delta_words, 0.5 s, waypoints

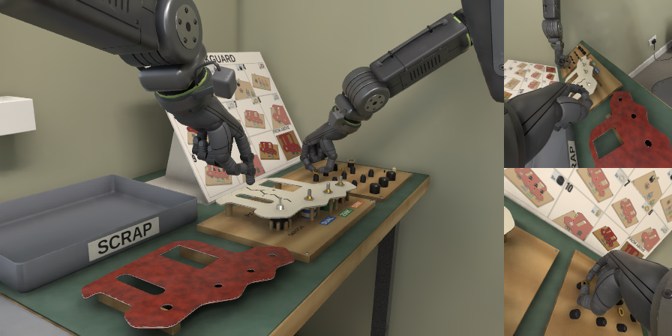R 138 260 912, 0 100 -3, -68 2 74, 3, tips 15 27 90, 15 48 92, 5 38 52, -8 36 47, -18 35 43. L -38 168 533, -4 100 -4, -52 -5 -85, 0, tips 27 -66 80, 24 -92 102, 5 -33 54, -8 -32 50, -19 -32 46. Base. Camera 273, 0 26 96, 100 -1 0

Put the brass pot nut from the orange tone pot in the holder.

R down 6 tipnear 9 tipright 6 close 3t501506497i500497499m500500501r500500500l500500500 L right 0 open 1t500500500i500500500m500500500r500500500l500500500 B500500500
